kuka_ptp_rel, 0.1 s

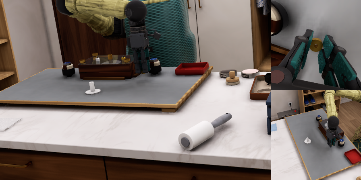R joints 115 8 71 74 -62 -84 -28, 816 135 85, 0 -1 -100, 100 -4 0, 22. Torso joints 449. Camera 2530 616 540, -91 -28 -29, -25 96 -13

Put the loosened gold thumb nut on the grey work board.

PTP_REL {A1 0.21, A2 -0.18, A3 -1.10, A4 0.37, A5 0.44, A6 1.02, A7 7.69}
GRIP(12.5)
